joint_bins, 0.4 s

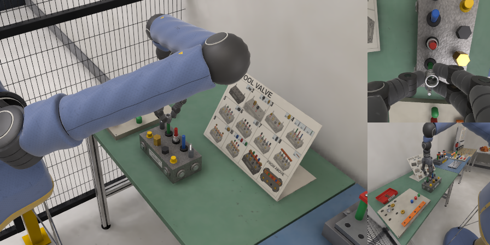R joints 119 38 -115 123 -72 15 0, 636 -165 141, 1 0 -100, -99 12 -1, 10, tips 0 -16 176, 15 15 178, -15 17 178. Torso joints 670. Base. Camera -191 -1191 1174, 51 59 -63, 75 -66 0

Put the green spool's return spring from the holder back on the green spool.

121 127 123 128 133 119 128 0 128 128 128 128 128 128 128 128 128 128 128 128 128
